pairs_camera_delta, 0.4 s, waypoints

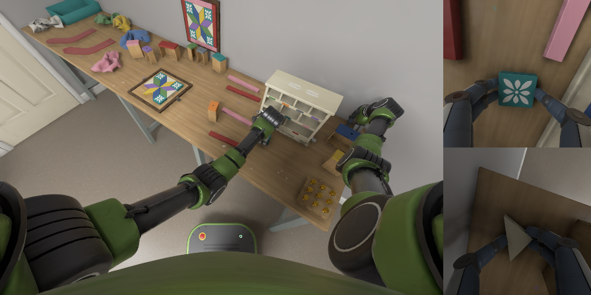R 670 -95 895, 1 50 86, -22 84 -49, 28, tips 0 -22 145, 12 22 147, -12 23 146. L 222 -55 870, 1 50 87, 43 -79 45, 55, tips 0 36 145, 12 -36 147, -12 -36 146. Base. Head 0 60. Camera 747, 0 -50 -87

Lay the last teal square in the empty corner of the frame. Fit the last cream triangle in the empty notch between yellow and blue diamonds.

R: position x=+0 y=-4 z=-7 grip=-15 thumb thumb_x=+0 thumb_y=+9 thumb_z=-3 index index_x=+0 index_y=-8 index_z=-2 middle middle_x=+0 middle_y=-7 middle_z=-2 | L: position x=+0 y=-4 z=-7 grip=-15 thumb thumb_x=+0 thumb_y=-9 thumb_z=-2 index index_x=+0 index_y=+8 index_z=-1 middle middle_x=+0 middle_y=+9 middle_z=-1 | base forward=+0 left=+0 turn_left=+0.0 | head pan=+0.2 tilt=+0.0
